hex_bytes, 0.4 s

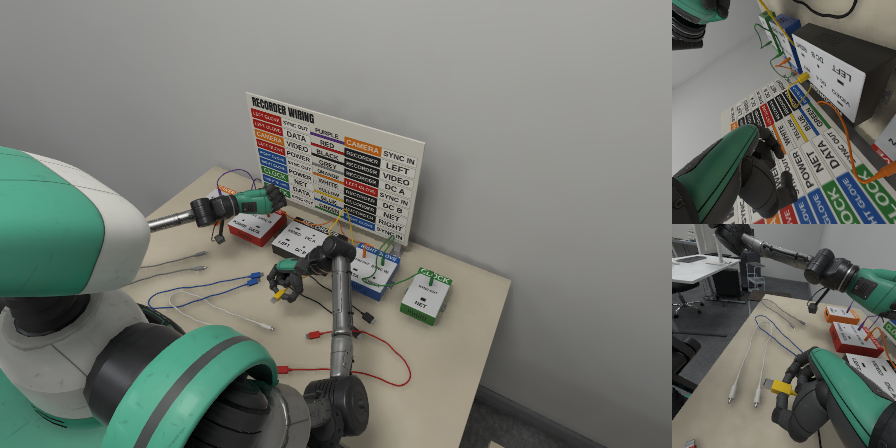R -150 822 567, -32 87 -37, -76 -1 65, 4, tips 18 33 106, 19 59 108, 6 44 65, -10 42 58, -22 41 52. L -186 733 874, 36 17 92, -93 -1 37, 9, tips 18 -30 106, 18 -65 108, 6 -43 74, -10 -40 66, -21 -39 60. Base. Camera 917, -1 70 71, 100 1 0

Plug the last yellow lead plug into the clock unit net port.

8058017FD800800800FFF7F97EE8127F58128088007F480B80380080C800800800803804802800800800E6C8008008008008008008008008008008008008008008008007D5800
